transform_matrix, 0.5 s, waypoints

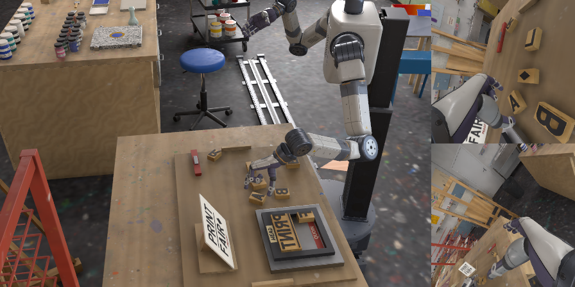R 436 -72 360, 10 98 -14, 93 -15 -35, 96, tips 15 -12 123, 21 106 124, 4 106 125, -13 107 122, -28 104 102. L 354 644 65, 13 41 -90, -95 30 0, 47, tips 15 -5 125, 15 -89 126, 7 -44 74, -10 -40 66, -21 -39 60. Base. Camera 292 1808 1092, 14 -80 -58, -99 -16 -2
right matrix: 0.364 0.926 0.103 0.436 0.098 -0.148 0.984 -0.072 0.926 -0.348 -0.144 0.360; gripper: 0.096; thumb: 0.015 -0.012 0.123; index: 0.021 0.106 0.124; middle: 0.004 0.106 0.125; ring: -0.013 0.107 0.122; little: -0.028 0.104 0.102
left matrix: -0.274 -0.953 0.126 0.354 -0.861 0.302 0.409 0.644 -0.428 0.004 -0.904 0.065; gripper: 0.047; thumb: 0.015 -0.005 0.125; index: 0.015 -0.089 0.126; middle: 0.007 -0.044 0.074; ring: -0.010 -0.040 0.066; little: -0.021 -0.039 0.060
base: 0.000 0.000 0.000

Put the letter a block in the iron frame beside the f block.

left matrix: -0.273 -0.954 0.125 0.353 -0.862 0.300 0.408 0.644 -0.427 0.003 -0.904 0.042; gripper: 0.037; thumb: 0.015 -0.011 0.125; index: 0.015 -0.083 0.126
